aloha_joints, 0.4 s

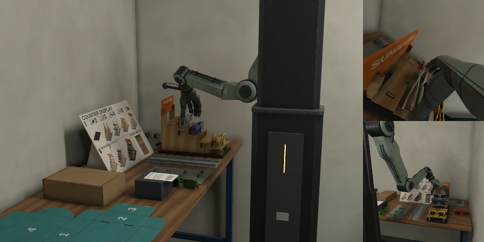R joints -77 22 82 -38 -95 73, 327 528 178, 2 -1 -100, 100 -4 2, 115, tips 20 -20 143, 28 136 144, 5 130 146, -16 126 145. Torso joints 802. Base. Camera -1875 -138 656, 93 30 -21, 30 -95 -1
[-1.344, 0.389, 1.438, -0.657, -1.666, 1.267, 1.00, 0.020, -0.020, 0.143, 0.028, 0.136, 0.144, 0.005, 0.130, 0.146, -0.016, 0.126, 0.145, 0.802, 0.000, 0.000, 0.000]

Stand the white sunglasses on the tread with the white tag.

[-1.340, 0.382, 1.443, -0.649, -1.655, 1.272, 1.00, 0.020, -0.014, 0.144, 0.027, 0.122, 0.149, 0.005, 0.130, 0.146, -0.016, 0.126, 0.145, 0.802, 0.000, 0.000, 0.000]
